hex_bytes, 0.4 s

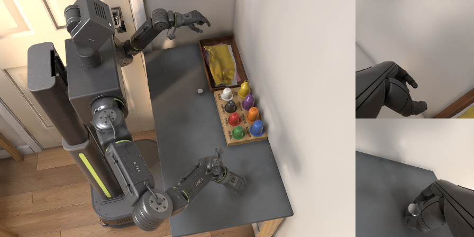R 146 1298 497, 11 98 19, 90 -2 -43, 8, tips 13 26 104, 13 55 105, 5 37 58, -8 34 52, -17 33 47. L 46 1115 1137, 61 79 11, -78 62 -14, 17, tips 12 -19 105, 13 -61 106, 5 -36 62, -8 -34 55, -18 -33 50. Base. Camera 1311, -5 85 52, 100 6 0

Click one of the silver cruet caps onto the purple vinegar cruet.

800800800800800800FFF8008008008008008008018017DE8017FF7E87F68017E5800800800800800800C8B800800800800800800800800800800800800800800800800800800
